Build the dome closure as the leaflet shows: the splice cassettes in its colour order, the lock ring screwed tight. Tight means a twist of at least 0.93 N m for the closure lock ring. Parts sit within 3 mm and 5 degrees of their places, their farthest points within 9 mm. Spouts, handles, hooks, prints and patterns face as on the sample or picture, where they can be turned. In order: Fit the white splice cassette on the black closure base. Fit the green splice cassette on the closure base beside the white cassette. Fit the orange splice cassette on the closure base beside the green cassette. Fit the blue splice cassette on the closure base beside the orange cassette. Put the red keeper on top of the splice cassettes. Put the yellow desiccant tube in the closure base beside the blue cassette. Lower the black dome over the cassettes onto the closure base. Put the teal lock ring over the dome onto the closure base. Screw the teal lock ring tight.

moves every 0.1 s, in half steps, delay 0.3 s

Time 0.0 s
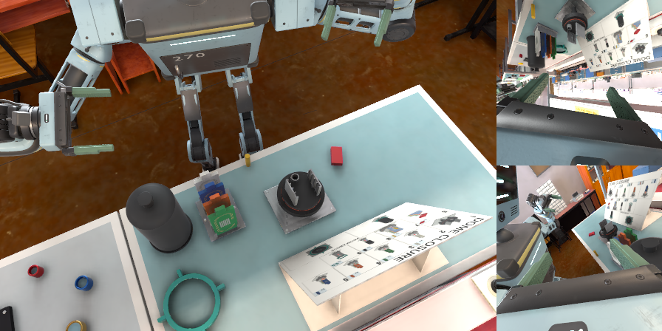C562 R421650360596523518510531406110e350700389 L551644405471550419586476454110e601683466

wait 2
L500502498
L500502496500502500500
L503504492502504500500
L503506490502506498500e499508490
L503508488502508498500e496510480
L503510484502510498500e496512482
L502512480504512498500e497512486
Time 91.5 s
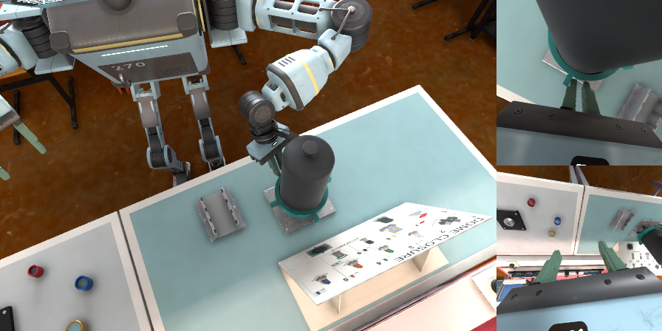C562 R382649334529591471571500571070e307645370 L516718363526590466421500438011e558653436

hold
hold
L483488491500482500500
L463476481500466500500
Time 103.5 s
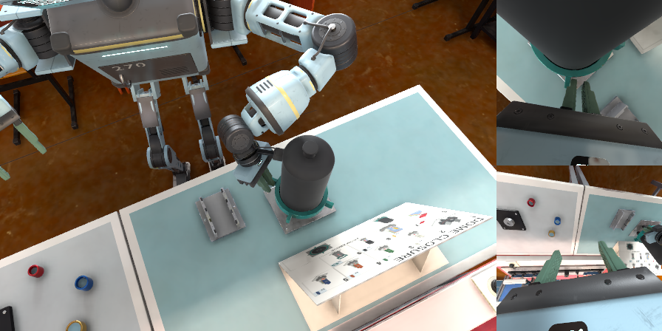C562 R382649334529591471571500571070e308645370 L505719350537590478449500414011e544646408

L510500519502512500500
L510500519502512500500
L512500521500510500500
L514500521502510500500
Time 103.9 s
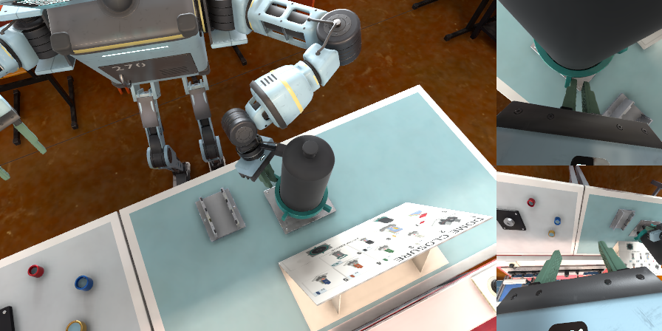C562 R382649334529591471571500570070e308645370 L507719354535590474441500419011e547647413

L516500523502510498500
L518500524502510498500
L518500524502510498500
L520500524502508498500
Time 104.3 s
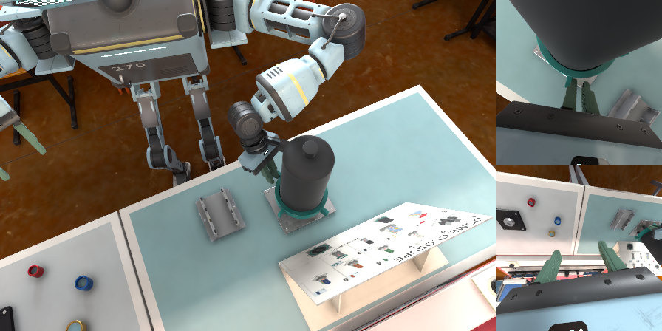C562 R382649333529591471571500570070e308645370 L509719357531590470433499426010e551647419

L516500519502504498500
hold
hold
hold
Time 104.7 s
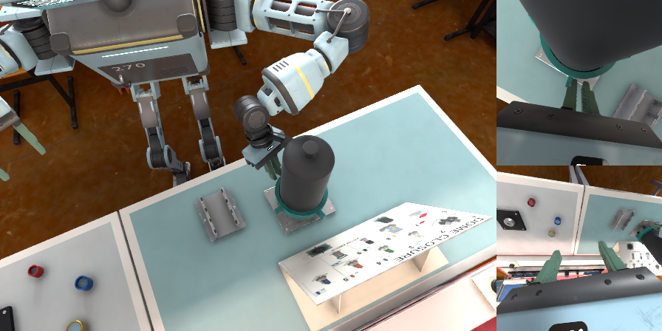C562 R382649333529591471571500570070e308645370 L511719359528590467427498432010e554649424

L515500517504500498500
L520500522504504498500
hold
hold
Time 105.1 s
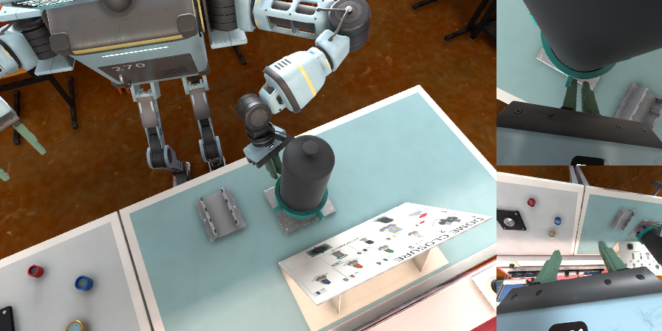C562 R382649333529591471571500570070e308645370 L511719360527590467426498433010e554649426

hold
L500502504
L486496495
L474474498e483474468
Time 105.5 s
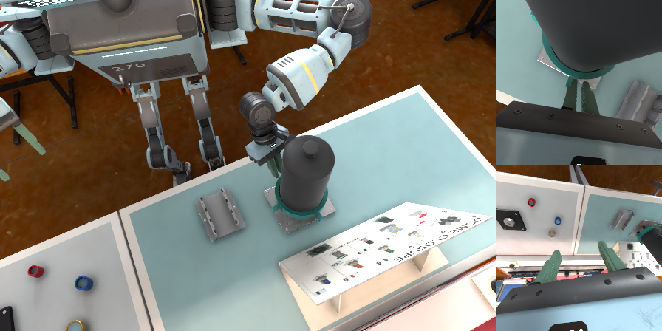C562 R382649333529591471571500570070e308645370 L512719360526590466424498435010e555649427

L466448501
L472448504500500498500
L483464509
L494478505
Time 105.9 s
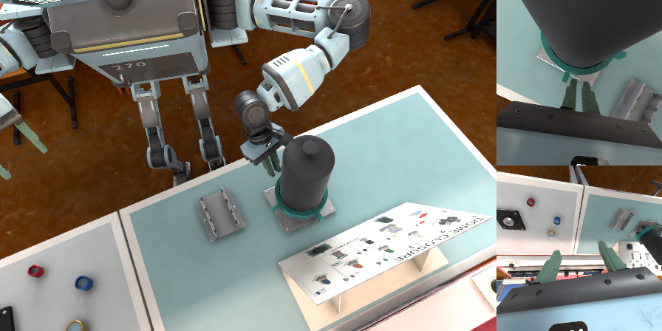C562 R383649334529591471571500571070e308644370 L507713360528590468425499434012e552645422

hold
hold
hold
hold
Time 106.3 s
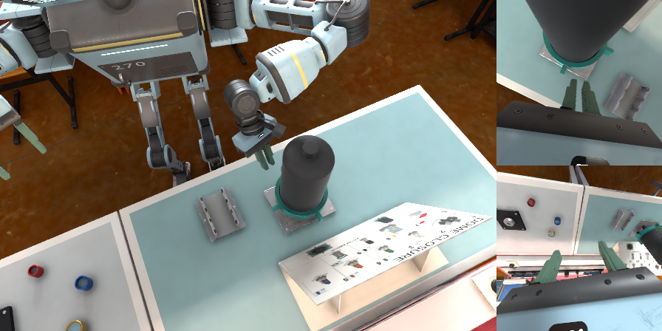C562 R382649334529591471571500571070e307644370 L505708361528590468425500434012e551642422

L496490504500500500540
L489476507500500500540
L481458514500500500540
L474446518500500500540
L472442520500500500530e488464499
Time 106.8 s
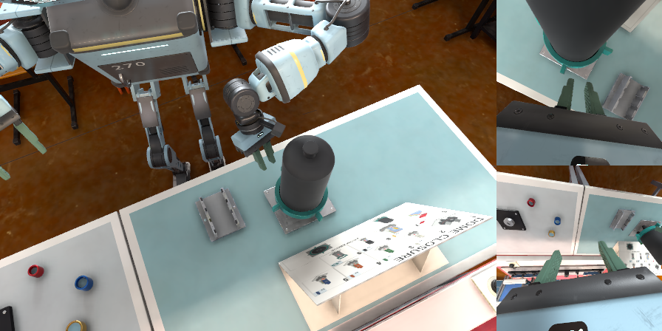C562 R382649334529591471571500571070e307644370 L504706362528590468425500434036e551641422

L474446520
L481456514
L487470509
L494486505
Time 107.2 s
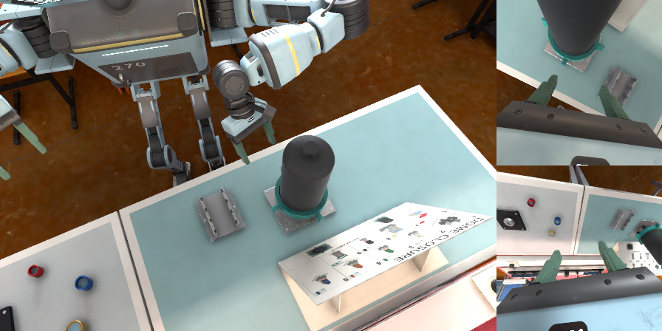C562 R382649334529591471571500571070e308645370 L498694366528590468425500434080e549635422

hold
hold
hold
hold
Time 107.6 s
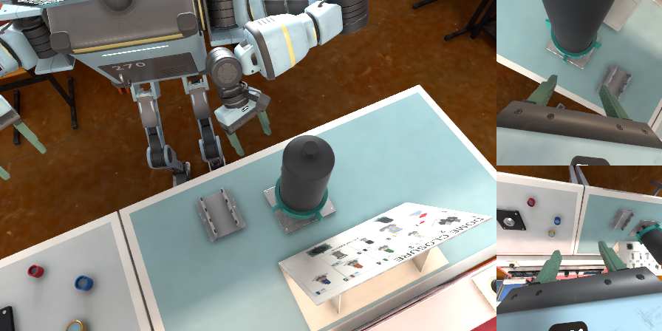C562 R382649334529591471571500571070e308645370 L496689368528590468425500434080e548633422

hold
hold
hold
hold
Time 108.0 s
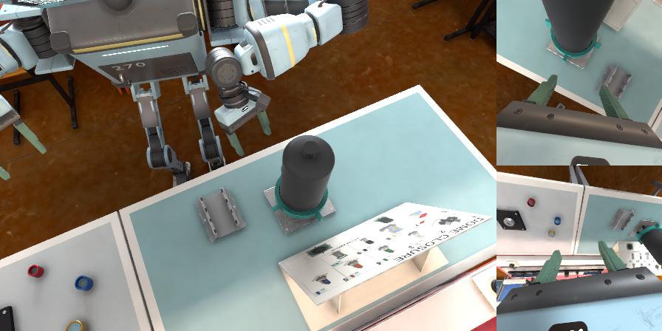C562 R382649334529591471571500571070e308645370 L496690368528590468425500434080e548633422

hold
hold
hold
hold
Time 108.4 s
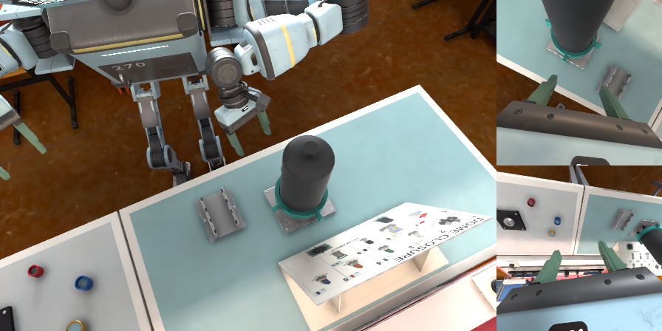C562 R382649334529591471571500571070e308645370 L496690368528590468425500434080e548633422

done
